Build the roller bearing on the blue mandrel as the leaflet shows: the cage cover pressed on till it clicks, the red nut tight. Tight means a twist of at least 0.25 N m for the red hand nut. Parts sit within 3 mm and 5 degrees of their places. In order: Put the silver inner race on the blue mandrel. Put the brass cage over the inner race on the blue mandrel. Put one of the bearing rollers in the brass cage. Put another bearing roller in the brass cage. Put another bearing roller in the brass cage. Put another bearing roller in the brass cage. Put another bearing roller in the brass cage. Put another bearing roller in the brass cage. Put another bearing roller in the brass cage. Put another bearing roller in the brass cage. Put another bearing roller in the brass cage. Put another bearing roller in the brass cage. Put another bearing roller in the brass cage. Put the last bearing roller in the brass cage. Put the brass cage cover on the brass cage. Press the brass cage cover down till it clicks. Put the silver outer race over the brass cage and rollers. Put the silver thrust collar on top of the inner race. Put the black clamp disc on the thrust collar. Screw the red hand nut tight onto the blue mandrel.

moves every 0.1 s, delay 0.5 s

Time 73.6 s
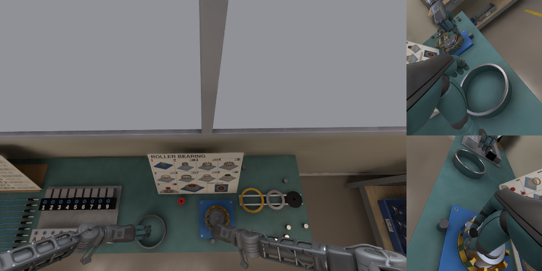C569 R522741221500600500404500529008t516530624i516561626m506545563r490543556e613632211 L424733219500600500400500498096t515530613i521377613m504377614r487376611e369603204 E500569

hold
R500501500t501509497i501491497
Rt500499500i500499500
Rt500498500i500502500
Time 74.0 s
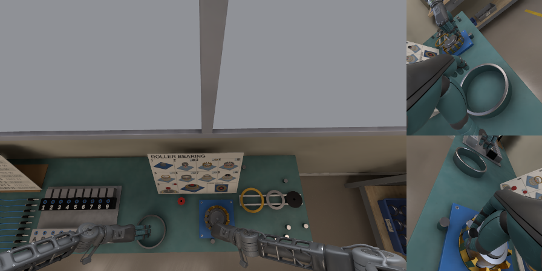C569 R522742221500600500404500529008t516530624i516561626m506545563r490543556e612633210 L424733219500600500400500498096t515530613i521377613m504377614r487376611e369603204 E500569

R501499500t500496500i500504500
R508496499500503500500t500491500i500511499m500500502r500499502
R519492498500506500500i499511499m500499505r500499505
R539495495500509500500t499495500i499507500m500500506r500497506
R554499494500510500500m500500506r500498506
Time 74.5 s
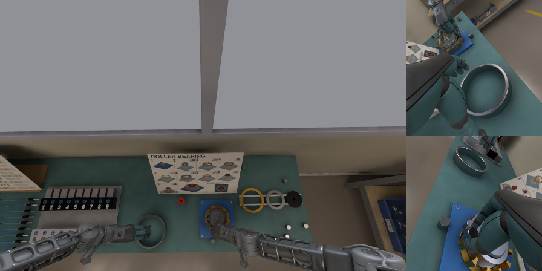C569 R522743221500600500404500529010t516529624i516562626m506545563r490543556e611633210 L424733219500600500400500498096t515530613i521377613m504377614r487376611e369603204 E500569

R564503491500511500500i500499500m500500506r500499505
R565503492500511500500
R567504492500511500500
R567504493501511500500m500500501r500500501
